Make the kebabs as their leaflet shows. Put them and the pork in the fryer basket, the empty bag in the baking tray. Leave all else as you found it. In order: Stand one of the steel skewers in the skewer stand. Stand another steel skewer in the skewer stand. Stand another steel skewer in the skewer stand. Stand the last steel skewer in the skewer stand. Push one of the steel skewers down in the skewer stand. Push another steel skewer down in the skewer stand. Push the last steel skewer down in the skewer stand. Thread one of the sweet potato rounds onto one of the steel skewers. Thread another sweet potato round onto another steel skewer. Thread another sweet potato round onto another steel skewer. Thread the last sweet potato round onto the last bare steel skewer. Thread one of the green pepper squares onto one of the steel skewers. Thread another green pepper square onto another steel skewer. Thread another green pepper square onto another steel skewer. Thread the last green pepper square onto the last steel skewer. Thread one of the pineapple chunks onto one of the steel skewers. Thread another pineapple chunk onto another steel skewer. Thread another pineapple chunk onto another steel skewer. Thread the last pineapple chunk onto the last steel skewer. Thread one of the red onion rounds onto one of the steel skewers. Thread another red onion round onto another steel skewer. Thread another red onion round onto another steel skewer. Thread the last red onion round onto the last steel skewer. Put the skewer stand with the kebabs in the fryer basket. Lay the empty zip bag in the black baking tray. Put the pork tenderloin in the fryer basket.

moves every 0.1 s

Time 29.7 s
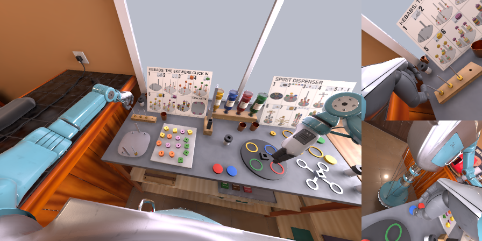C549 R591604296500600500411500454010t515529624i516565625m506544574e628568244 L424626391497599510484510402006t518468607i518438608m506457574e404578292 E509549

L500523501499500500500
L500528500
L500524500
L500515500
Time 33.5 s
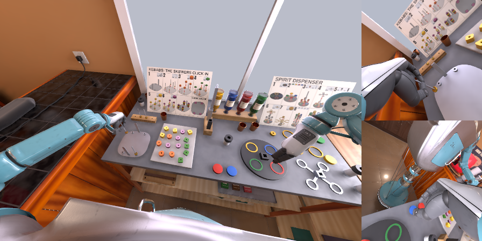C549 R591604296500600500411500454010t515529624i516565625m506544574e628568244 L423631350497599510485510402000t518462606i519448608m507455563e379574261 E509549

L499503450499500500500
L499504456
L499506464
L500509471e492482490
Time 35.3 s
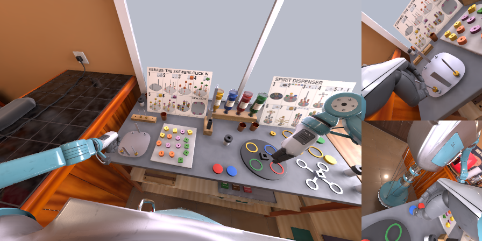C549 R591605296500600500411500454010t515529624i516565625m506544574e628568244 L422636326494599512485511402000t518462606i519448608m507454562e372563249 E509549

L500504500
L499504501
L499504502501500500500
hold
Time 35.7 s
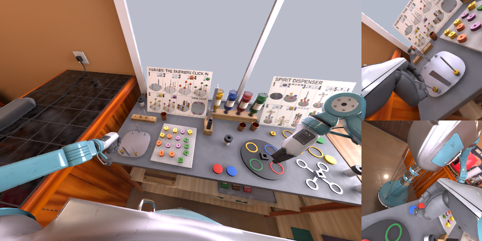C549 R591605296500600500411500454010t515529624i516565625m506544574e628568244 L422638326493599513484512402000t518462606i519448608m507454562e372565248 E509549

L500502501
L499502501
L499503500
Lt502489494i503512492
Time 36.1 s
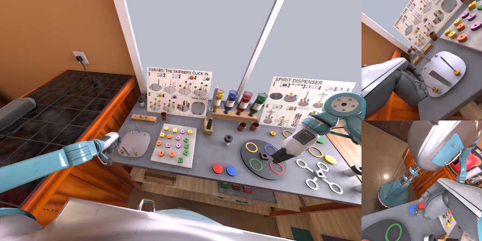C549 R591605296500600500411500454010t515529624i516565625m506544574e628568244 L422638327493599514484513402000t518462606i519448608m507454562e373566248 E509549

L500503499t502487492i503513490
Lt503484491i504515489
Lt503482490i504517487
Lt503480488i504519485
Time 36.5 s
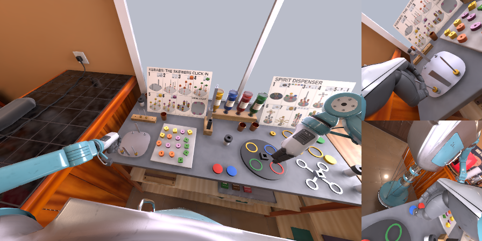C549 R591605296500600500411500454010t515529624i516565625m506544574e628568244 L422638326493599514484513402000t518462606i519448608m507454562e373566248 E509549

L499502500t504480487i505519484
L499496499
L500489499
L501489500t503481488i504518485
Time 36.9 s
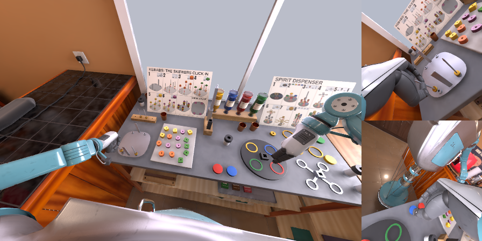C549 R591605296500600500411500454010t515529624i516565625m506544574e628568244 L422635326493599514484512402000t518462606i519448608m507454562e372564248 E509549

Lt502485491i503515488m500500499
Lt502489494i503512492
Lt502491495i502510493
hold
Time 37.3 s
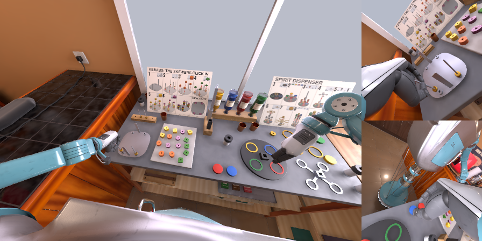C549 R591605296500600500411500454010t515529624i516565625m506544574e628568244 L422635326493599513484512402000t518462606i519448608m507454561e372563249 E509549

Lm500500501
hold
hold
hold
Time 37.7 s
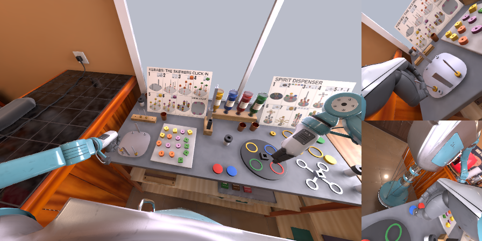C549 R591605296500600500411500454010t515529624i516565625m506544574e628568244 L422635326493599513484512402000t518462606i519448608m507455562e372563249 E509549

L500504498499500501500
L501507497498500501500
L501506499
L499504501
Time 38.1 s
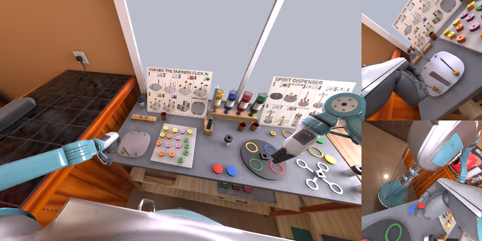C549 R591605296500600500411500454010t515529624i516565625m506544574e628568244 L422637326493599512484510402000t519462606i519448608m507454562e372565249 E509549

L499504501
L499503501
L499502502
hold
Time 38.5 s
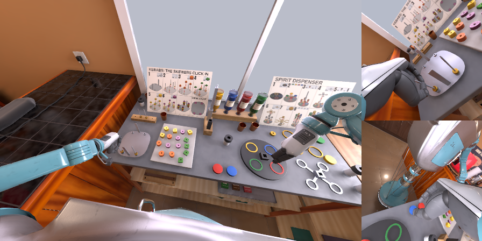C549 R591605296500600500411500454010t515529624i516565625m506544574e628568244 L422638326492599512484510402000t519462606i519448608m507454562e373566249 E509549

L500502500
hold
L500502500
hold
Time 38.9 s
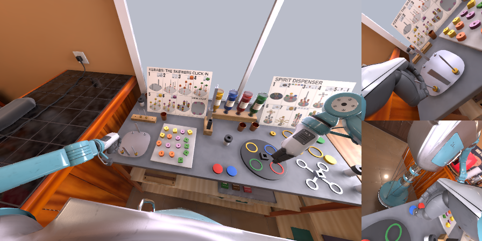C549 R591605296500600500411500454010t515529624i516565625m506544574e628568244 L422639326492599512484510402000t519462606i519448608m507454562e373567248 E509549

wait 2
L501501499t500495498i501505497
Lt501500500i500501500
Lt500501500i500499500
L500498500t500502500i500498500
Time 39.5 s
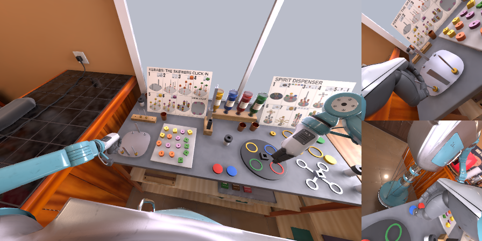C549 R591605296500600500411500454010t515529624i516565625m506544574e628568244 L422639326492599512484510402000t519463606i519448608m507454562e373567248 E509549

L500488500t500502500i500497500
L500477500t500503500i500497500
L500473501t500506500i499491499m500501504
L501475504t499504501m500501506
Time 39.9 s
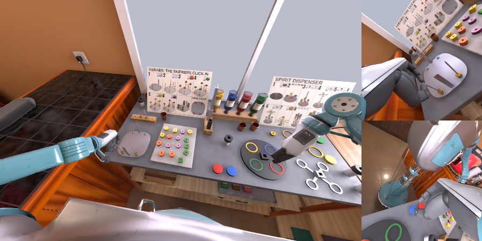C549 R591605296500600500411500454010t515529624i516565625m506544574e628568244 L422631326493599512484511402003t519467606i519443608m507455563e371560250 E509549

L503481510499500500500t499502500
L505487517m499500506
L509494528m499500505
L512499537500500499500m500501505
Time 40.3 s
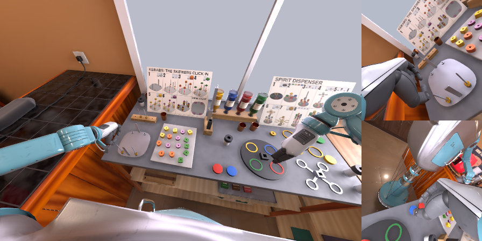C549 R591605296500600500411500454010t515529624i516565625m506544574e628568244 L424625333492599511485510402007t518469606i518437607m506456571e373564254 E509549

L516501544m500500502
L517501549500500499500m500500502
L518501551500500498500
L518501550
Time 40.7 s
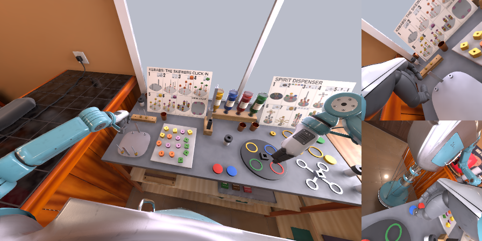C549 R591605296500600500411500454010t515529624i516565625m506544574e628568244 L431626353495599510485509402007t518469606i518437607m506456574e385580267 E509549

L518501550500501499500
L517501550
L516501550501500499500
L516501548501500498500
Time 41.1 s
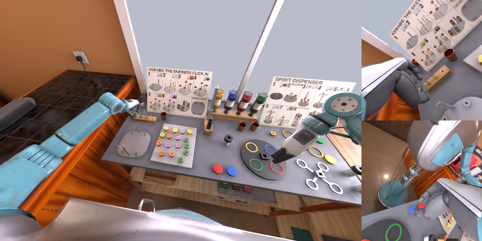C549 R591605296500600500411500454010t515529624i516565625m506544574e628568244 L439626374496600509484508402007t518469606i518437607m506456574e400584283 E509549

L513501540
L509501530
L504501516
hold
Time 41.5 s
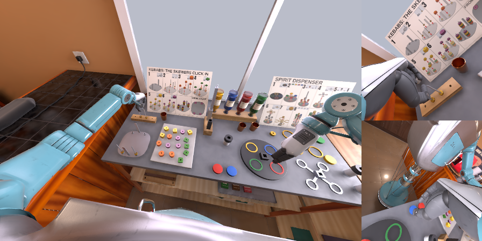C549 R591605296500600500411500454010t515529624i516565625m506544574e628568244 L443626387498600509484509402007t518469606i518437607m506456574e411583293 E509549

L499500500500499500500
hold
hold
hold
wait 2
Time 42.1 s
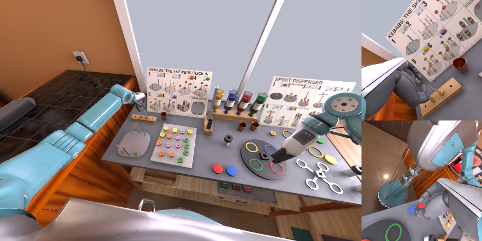C549 R591605296500600500411500454010t515529624i516565625m506544574e628568244 L443626388497600509484509402007t518469606i518437607m506456574e411583293 E509549

hold
L499512500
L499523500
L500528500
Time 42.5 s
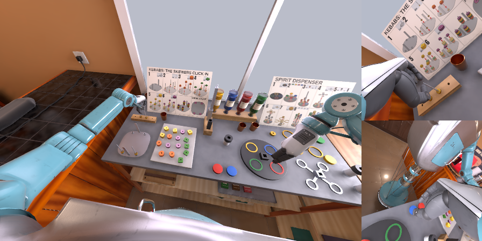C549 R591605296500600500411500454010t515529624i516565625m506544574e628568244 L443632388497600509484509402007t518469606i518437607m506456574e412584292 E509549

L501524500
L501515499
hold
hold
hold
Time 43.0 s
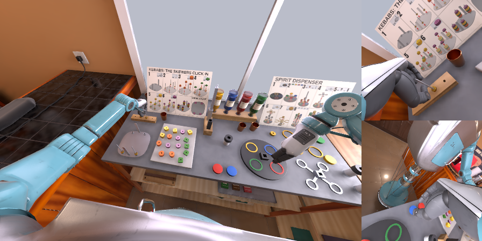C549 R591605296500600500411500454010t515529624i516565625m506544574e628568244 L443638387497600509484509402007t518469606i518437607m506456574e414586292 E509549

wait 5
Lt500495500i500504500
hold
Li500504500
Li501505500
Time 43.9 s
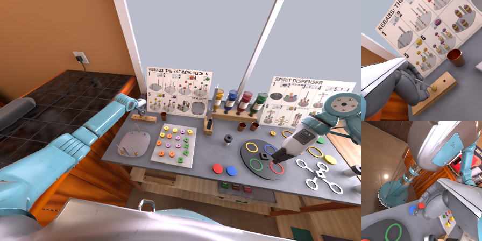C549 R591605296500600500411500454010t515529624i516565625m506544574e628568244 L443638387497600509484509402001t518464606i518441608m506456574e414586292 E509549

hold
Lt500499500i501505500
Lt500498500i500505500
L500501500t500498500i500505500
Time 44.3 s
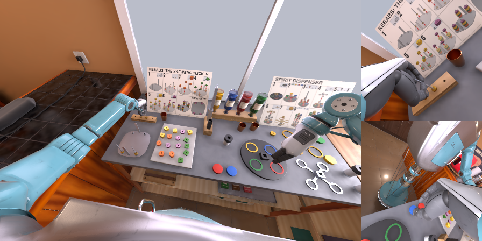C549 R591605296500600500411500454010t515529624i516565625m506544574e628568244 L443638387497600509484509402000t518463607i519446608m506456574e414586292 E509549

Lt500502500i499500500
Lt501494496i502507496m500500499
Lt502485490i503513490m500500497
L500500500t503480486i504518486
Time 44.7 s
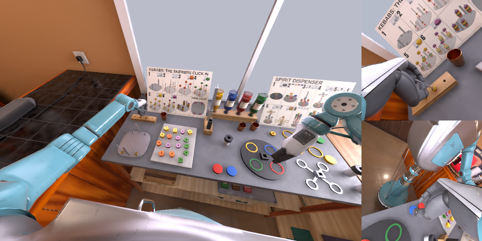C549 R591605296500600500411500454010t515529624i516565625m506544574e628568244 L443638387497600509484509402000t518462605i520448607m506456572e414586292 E509549

L500495500m500500497
L500485500t503479487i504519486m500500497
L500480498t502483490i503516489m500500497
L501482495t502487492i503513491m500500497
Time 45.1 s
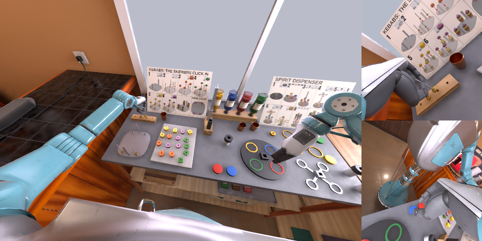C549 R591605296500600500411500454010t515529624i516565625m506544574e628568244 L443632387497600509484509402000t518462606i519448608m506456568e413585292 E509549

L502488489t502491495i502509494m500500497
L501495482m500500497e484502489
L502501472m500500497
L504504461
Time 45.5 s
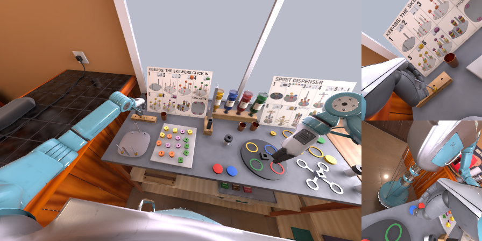C549 R591604296500600500411500454010t515529624i516565625m506544574e628568244 L444630377497600510485509402000t518462606i519448608m506456565e407585287 E509549

L505505456t502488493i503511492m500499498
L504506457t502486492i503513491m500499498
L503508463t502484490i503515489
L503510471t503482488i504517487
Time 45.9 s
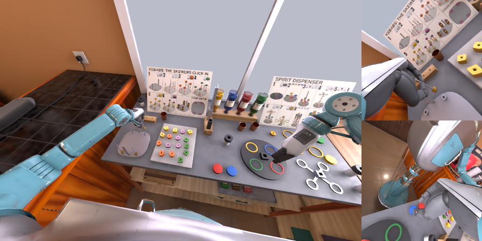C549 R591604296500600500411500454010t515529624i516565625m506544574e628568244 L446633360497599510484509402000t518462606i519448608m506455563e398589275 E509549

L502508481t503483489i504516488
L501504492500499500500t502487492i503513491m500500499
Lt501491495i502509494
hold
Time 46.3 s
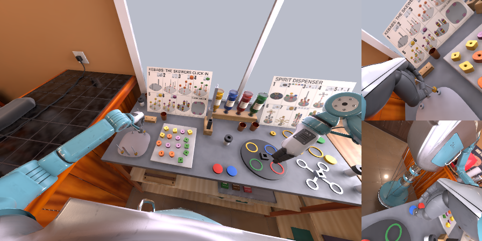C549 R591604296500600500411500454010t515529624i516565625m506544574e628568244 L446634357497599510485509402000t518462606i519448608m506455562e397590272 E509549

hold
hold
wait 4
L499503498
L499506497501500501500
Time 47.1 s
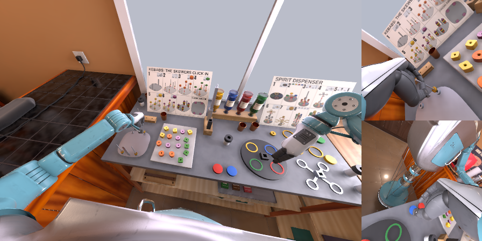C549 R591604296500600500411500454010t515529624i516565625m506544574e628568244 L446635357497599510485509402000t518462606i519448608m506455562e397590272 E509549

L499506498
L500505500501500500500
L499504502
L499503502
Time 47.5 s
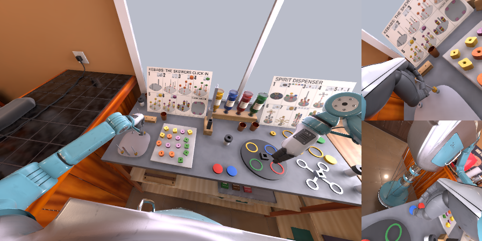C549 R591604296500600500411500454010t515529624i516565625m506544574e628568244 L446637357497599511485510402000t518462606i519448608m506455562e397591271 E509549

L500502502
L500502501
L500502500
L500502499
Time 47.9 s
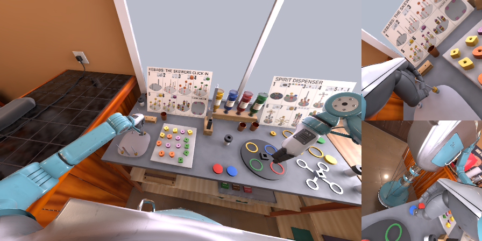C549 R591604296500600500411500454010t515529624i516565625m506544574e628568244 L446638357497599511485511402000t518462606i519448608m506455562e398591271 E509549

hold
hold
hold
L500501500t501495498i501505497
Lt501500500i500501500
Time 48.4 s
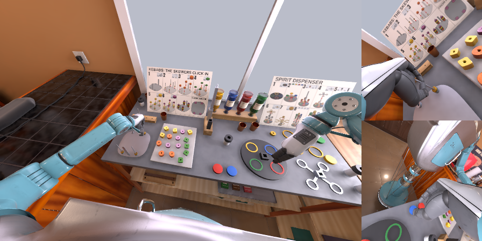C549 R591604296500600500411500454010t515529624i516565625m506544574e628568244 L446638357497599511485511402000t518462606i519448608m506455562e398591271 E509549

L500501500t500501500i500499500
L500499500t500502500i500498500
L500487500t500502500i500497500
L500475500t500503500i500497500
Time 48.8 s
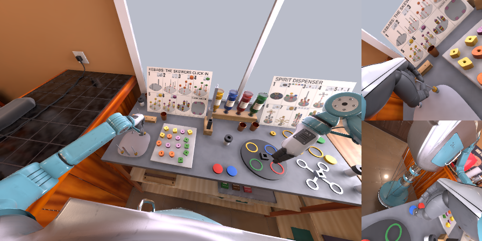C549 R591604296500600500411500454010t515529624i516565625m506544574e628568244 L446637357497599511485510402000t518464606i519446608m506455562e397591271 E509549

L500471502t500507501i499492500m500501505
L498475504t500504500m500501506
L496482511m500499507
L493489519m500500506
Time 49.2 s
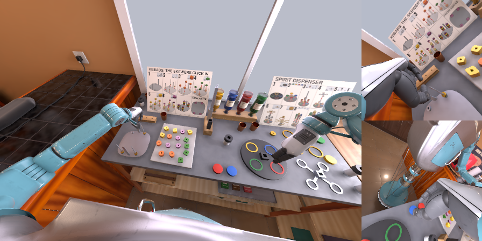C549 R591604296500600500411500454010t515529624i516565625m506544574e628568244 L445626359497599511485511402007t518469607i518438608m506456568e396587274 E509549

L488495532499501500500m500500505
L484500542m500501504
L482502548m500501503
L481503548500500499500m500500502
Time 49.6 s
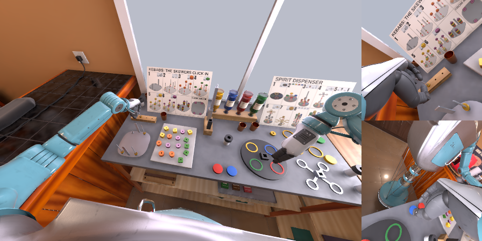C549 R591604296500600500411500454010t515529624i516565625m506544574e628568244 L439625375497599510484509402007t518469606i518438608m506456573e401584283 E509549

L484502541m500500501
L488501531500501500500
L494501517
L498501506
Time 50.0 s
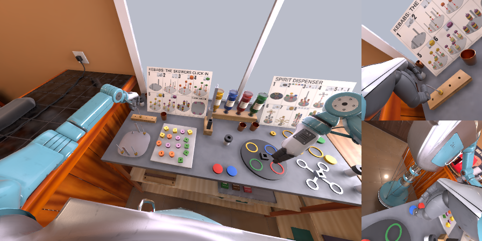C549 R591604296500600500411500454010t515529624i516565625m506544574e628568244 L434626389498600509483508402007t518469606i518438608m506456574e407581292 E509549

hold
hold
hold
hold
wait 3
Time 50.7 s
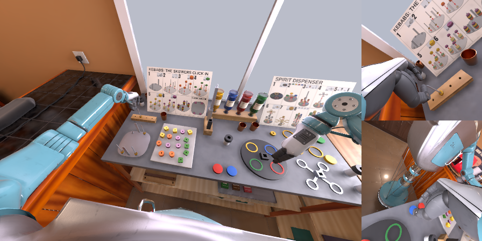C549 R591604296500600500411500454010t515529624i516565625m506544574e628568244 L434626389498600509484509402007t518469606i518438608m506456574e408581292 E509549

L499511500
L499522500
L500527500
L501524501
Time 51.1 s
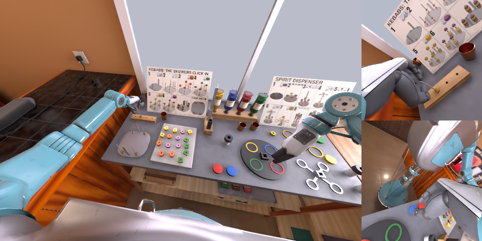C549 R591604296500600500411500454010t515529624i516565625m506544574e628568244 L433635389498600509484509402007t518469606i518438608m506456574e410583292 E509549

L500515500
hold
hold
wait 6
Lt500495500i501506500
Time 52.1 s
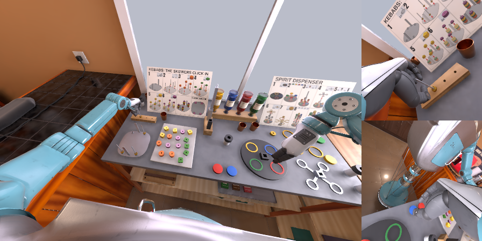C549 R591604296500600500411500454010t515529624i516565625m506544574e628568244 L433637389498600509484509402006t518469606i518438608m506456574e411584292 E509549

hold
Li500506500
Lt500498500i500506499
Li501506499
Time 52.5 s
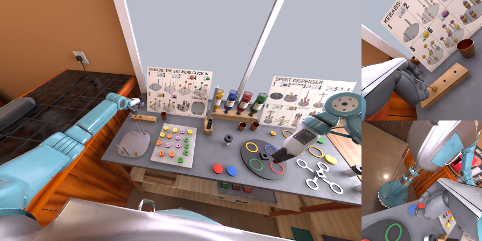C549 R591604296500600500411500454010t515529624i516565625m506544574e628568244 L433637389498600509484509402000t518464606i519446608m506456574e411584292 E509549

Lt500499500
Lt500502500i500501500
Lt501493496i501506496m500500499
Lt502485490i503513490m500500497
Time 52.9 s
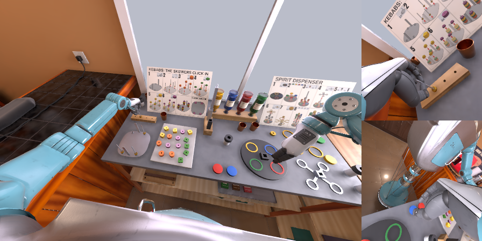C549 R591604296500600500411500454010t515529624i516565625m506544574e628568244 L433637389498600509484509402000t518463606i519449607m506456573e411584292 E509549

Lt503479486i504518486
L501495500t503481487m500500497
L501486500t503481488i504518487m500500497e494494501
L499480498500499500500t502485491i503514490m500500497
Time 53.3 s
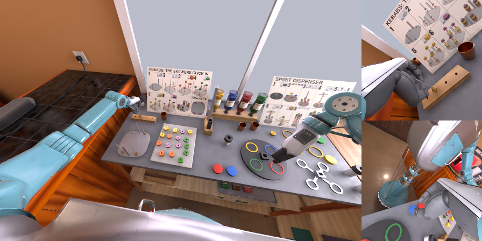C549 R591604296500600500411500454010t515529624i516565625m506544574e628568244 L434634389498600510484509402000t518462606i519449608m507456569e410583292 E509549

L498482495t501489494i502511493m500500497
L498489490t501491495i502509494m500500497
L496495483m500500497
L493500472m500500497
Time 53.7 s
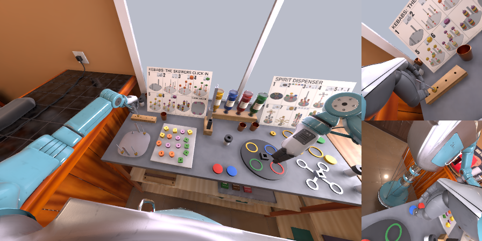C549 R591604296500600500411500454010t515529624i516565625m506544574e628568244 L432629383497599510484509402000t518463606i519449608m507456566e404582288 E509549

L490503461
L490506457t501489494i502510493m500499498
L491507459500499500500t502487493i503512492m500499498
L492508465t502485491i503514490
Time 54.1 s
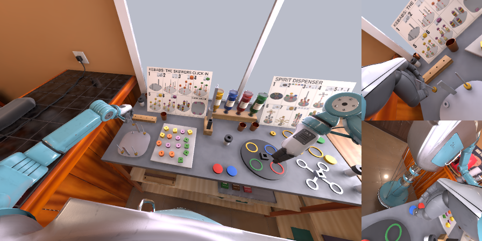C549 R591604296500600500411500454010t515529624i516565625m506544574e628568244 L428632366497599510485510402000t518463606i519449608m507455563e393583275 E509549

L494509472t503483489i504515488
L496508481t503484490i504515489
Lt502488493i503512492m500499499
Lt501491495i502509494
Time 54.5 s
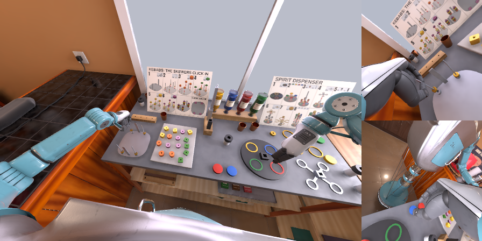C549 R591604296500600500411500454010t515529624i516565625m506544574e628568244 L427634359497599510485510402000t518463606i519449608m507455562e388583268 E509549

L500500501
hold
hold
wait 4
L500503498501500500500
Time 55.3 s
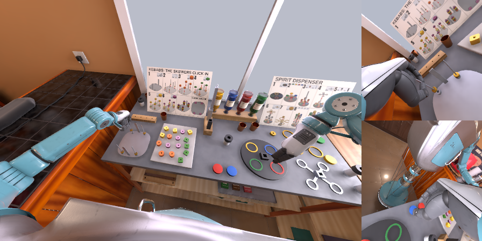C549 R591604296500600500411500454010t515529624i516565625m506544574e628568244 L427634360497599510485509402000t518463606i519449608m507454562e388583268 E509549

L501506497502500500500
L501506498
L500505501
L499504502
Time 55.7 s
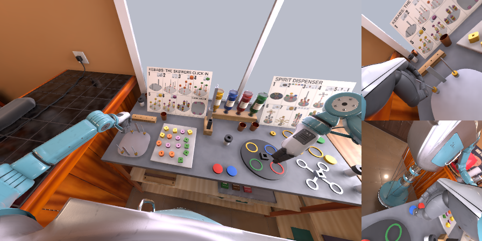C549 R591604296500600500411500454010t515529624i516565625m506544574e628568244 L427637359497599512485511402000t518463606i519449608m507454562e388584267 E509549

L499503502
L499502501
L500502501
L500502500
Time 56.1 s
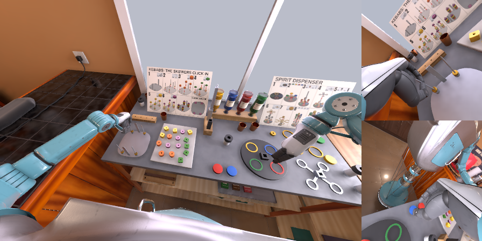C549 R591604296500600500411500454010t515529624i516565625m506544574e628568244 L427638360497599511485511402000t518463606i519449608m507454562e389584267 E509549

L500502499
hold
hold
hold
L500501500t501495498i501505497
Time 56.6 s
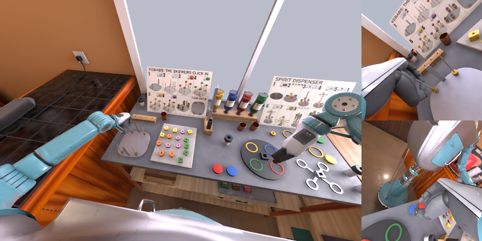C549 R591604296500600500411500454010t515529624i516565625m506544574e628568244 L427638359497599511485511402000t518463606i519449608m507454562e389584267 E509549

Lt501500500i500501500
L501501500t500501500i500499500
L501499500t500502500i500498500
L500489500t500502500i500498500
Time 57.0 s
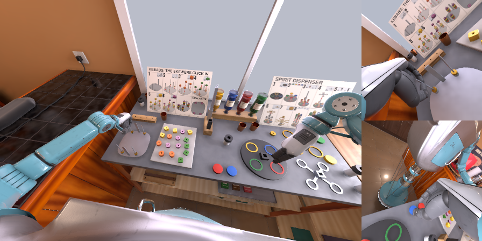C549 R591604296500600500411500454010t515529624i516565625m506544574e628568244 L427639359497599511485511402000t518464606i519447608m507454562e389585267 E509549

L499478500t500503500i500497500m500500501
L500473500t500507500i499491500m500501505
L500475499499500500500t500505500m500501506
L501481498496500499500t500501500m500500506
